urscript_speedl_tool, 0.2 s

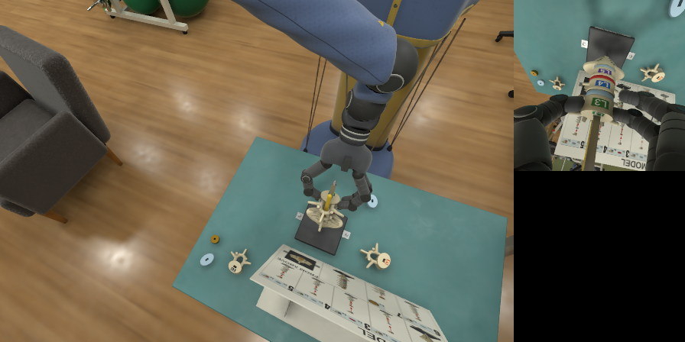R 108 672 276, -24 86 -45, 95 11 -30, 45, tips 0 -34 160, 15 39 163, -15 28 160. Base. Camera 871, -10 87 49, 99 11 0

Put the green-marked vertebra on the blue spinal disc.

speedl(in_tool([0.000, 0.000, 0.000, 0.00, 0.00, 0.00]), a=5)
rq_move(203)
set_thumb([0.000, -0.011, 0.003])
set_index([0.000, 0.033, 0.005])
set_middle([0.000, 0.013, 0.006])
set_base([0.000, 0.000, 0.00])
